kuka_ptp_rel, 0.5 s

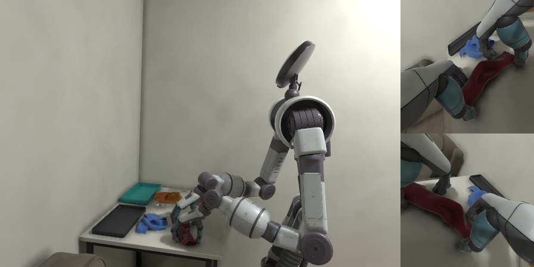R joints 19 12 -39 109 3 -72 20, 535 60 20, 0 0 -100, 92 40 0, 69, tips 21 13 153, 30 103 154, 6 103 154. L joints -2 21 -12 122 4 -71 23, 486 210 20, 0 0 -100, -100 -3 0, 77, tips 22 -9 153, 30 -107 155, 6 -107 155. Torso joints 554. Base. Camera 266 1400 704, 16 -98 -14, -98 -17 6

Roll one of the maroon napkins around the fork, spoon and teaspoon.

R: PTP_REL {A1 0.05, A2 -0.02, A3 0.00, A4 -0.11, A5 -0.02, A6 0.09, A7 -0.02}
R: GRIP(55.9)
R: SET_thumb({thumb_x 0.9, thumb_y 11.2, thumb_z -0.1})
R: SET_index({index_x -0.6, index_y -7.1, index_z -0.1})
R: SET_middle({middle_x 0.0, middle_y -2.6, middle_z -0.3})
L: PTP_REL {A1 0.06, A2 -0.01, A3 0.00, A4 -0.11, A5 0.00, A6 0.10, A7 -0.01}
L: GRIP(60.3)
L: SET_thumb({thumb_x -0.1, thumb_y -14.2, thumb_z 0.0})
L: SET_index({index_x -0.6, index_y 8.6, index_z 0.0})
L: SET_middle({middle_x 0.0, middle_y 5.1, middle_z -0.3})
